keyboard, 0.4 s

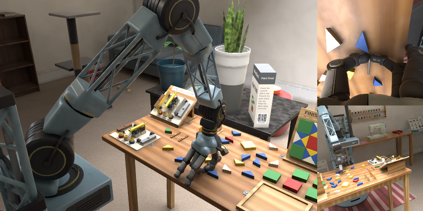R 166 749 989, -9 99 -5, -85 -10 -52, 0, tips 0 -14 158, 30 103 172, 0 9 160, -30 110 169. Base. Camera 754, -1 41 91, 100 2 0

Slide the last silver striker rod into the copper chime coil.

> r4
